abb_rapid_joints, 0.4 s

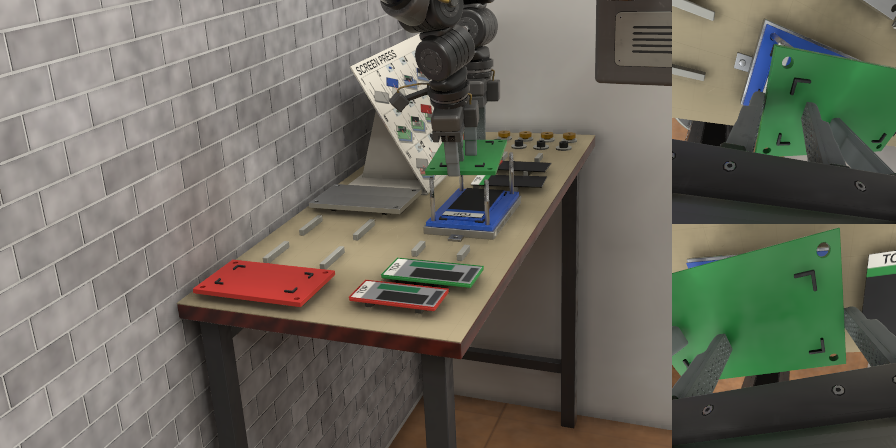R joints 91 10 -106 108 -71 -4 -12, 437 -52 136, -2 6 -100, 33 -94 -6, 110. L joints 96 18 -118 123 -50 -17 28, 413 71 135, 9 -26 -96, 31 -91 27, 37. Torso joints 804. Base. Camera -284 1344 569, 57 -75 -35, -81 -58 -9
T_ROB_R: MoveAbsJ [90.6,9.6,-105.9,107.5,-71.2,-3.5,-12.0], vmax, fine, tool0;
T_ROB_R: g_MoveTo 110.0;
T_ROB_L: MoveAbsJ [96.1,17.8,-118.3,123.2,-50.2,-16.9,27.6], vmax, fine, tool0;
T_ROB_L: g_MoveTo 37.5;
Set_torso [803.6];
Set_base [0.0,0.0,0.0];

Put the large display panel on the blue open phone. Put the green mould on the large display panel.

T_ROB_R: MoveAbsJ [91.1,9.7,-107.2,110.9,-69.2,-4.7,-1.1], vmax, fine, tool0;
T_ROB_L: MoveAbsJ [95.9,18.7,-118.2,121.0,-47.7,-13.4,17.0], vmax, fine, tool0;
T_ROB_L: g_MoveTo 35.8;
Set_torso [804.4];
